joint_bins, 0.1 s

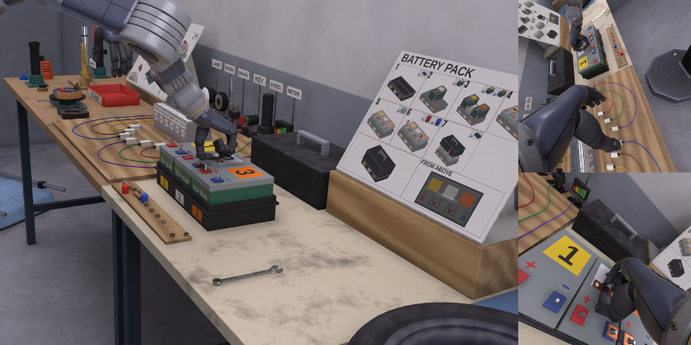R joints 40 69 -116 87 26 -51 81, 537 -152 95, 1 0 -100, 100 -1 1, 8, tips 17 31 106, 18 63 107, 6 44 74, -10 40 66, -22 39 60. L joints 68 68 -80 99 85 -88 -47, 420 270 251, -7 25 -97, -25 93 26, 85, tips 15 3 124, 21 -97 125, 4 -97 125, -12 -98 122, -27 -94 107. Torso joints 684. Base. Camera -91 -1344 534, 50 80 -32, 86 -51 6

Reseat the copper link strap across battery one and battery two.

128 128 128 128 128 128 128 19 128 131 128 129 124 128 128 128 128 128 128 128 128 128 128 128 128 128 128 128 128 128 226 128 128 128 128 128 128 128 128 128 128 128 128 128 128 128 128 128 128 128
